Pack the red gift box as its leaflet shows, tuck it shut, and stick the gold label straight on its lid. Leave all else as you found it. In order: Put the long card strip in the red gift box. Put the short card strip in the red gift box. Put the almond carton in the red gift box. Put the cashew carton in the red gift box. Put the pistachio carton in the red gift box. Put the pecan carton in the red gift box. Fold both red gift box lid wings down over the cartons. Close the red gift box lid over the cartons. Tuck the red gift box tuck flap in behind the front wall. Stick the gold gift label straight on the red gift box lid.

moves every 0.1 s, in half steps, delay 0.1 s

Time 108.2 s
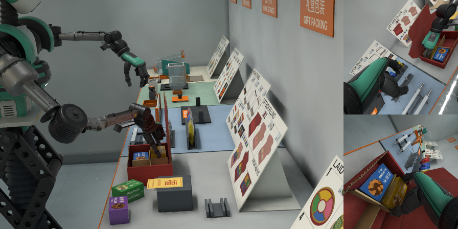C515 R476658691536593502493500600087t515495624i524597625m507598626r490543556l478541551e415599599 L455601749500600499409500542045t515483625i524423626m507423626r490459566l479461559e358551798

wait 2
R500500500t500506501i500497501m500498500
Rt501500500i500500501m500499500
Rt500499500i500501500m500501500
Rt500498500i500501500m500502500
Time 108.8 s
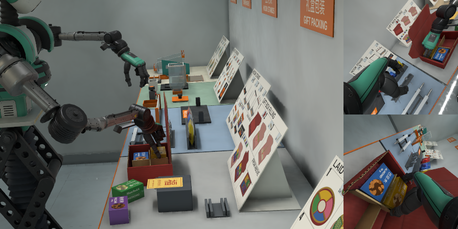C515 R476658691536593502493500600089t515494624i524598626m507598626r490543556l478541551e415599599 L455601749500600499409500542045t515483625i524423626m507423626r490459566l479461559e358551798

Ri500502499m500503500
Rt500498500i500503500m500503500
Rm500504500
Rm500504500
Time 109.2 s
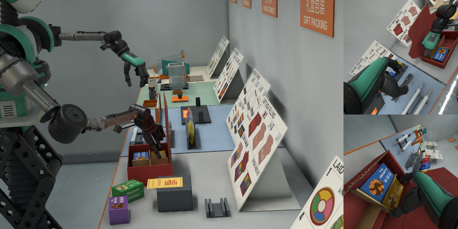C515 R476658691536593502493500600094t515492624i524601625m507600626r490543556l478541551e415599599 L455601749500600499409500542045t515483625i524423626m507423626r490459566l479461559e358551798

Rm500504500
hold
R500496500
R500488500m500502499
R500476500
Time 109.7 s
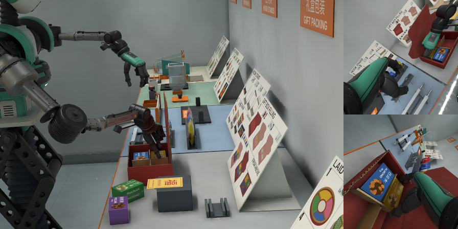C515 R476658691536593503493500600096t515490624i524602625m507603626r490543556l478541551e415599599 L455601749500600499409500542045t515483625i524423626m507423626r490459566l479461559e358551798

R500464500i500501500m500498500r500498504l500500502
R500462500m500498500l500499503
R498470499t500501500r500498507l501498506
R498482499i500499500r500500504l500499504
